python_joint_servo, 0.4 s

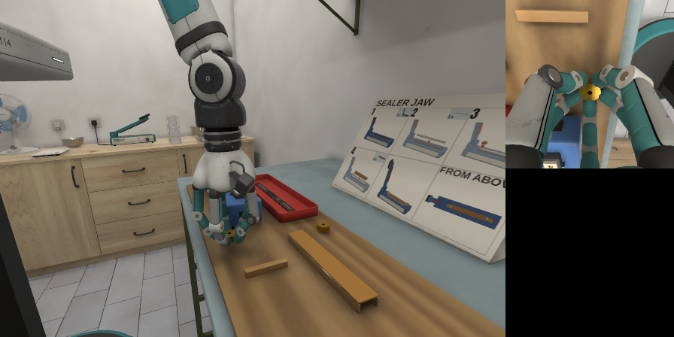R joints 27 62 97 0 21 -160, 517 -229 50, 0 0 -100, -69 73 0, 20, tips 0 -18 146, 17 -6 146, 11 15 146, -11 15 145, -17 -5 146. Torso joints 868. Camera 473 -615 266, 22 94 -25, 97 -24 -4
arm.servo_j([0.463, 1.082, 1.698, -0.006, 0.359, -2.789])
arm.gripper.move(0.020)
arm.move_thumb(0.000, -0.018, 0.146)
arm.move_index(0.017, -0.006, 0.146)
arm.move_middle(0.011, 0.015, 0.146)
arm.move_ring(-0.011, 0.015, 0.145)
arm.move_little(-0.017, -0.005, 0.146)
torso.move(0.868)

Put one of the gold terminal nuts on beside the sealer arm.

arm.servo_j([0.459, 0.962, 1.770, -0.005, 0.408, -2.829])
arm.gripper.move(0.005)
arm.move_thumb(0.000, -0.011, 0.143)
arm.move_index(0.009, -0.003, 0.141)
arm.move_middle(0.006, 0.008, 0.141)
arm.move_ring(-0.006, 0.008, 0.142)
arm.move_little(-0.008, -0.003, 0.142)
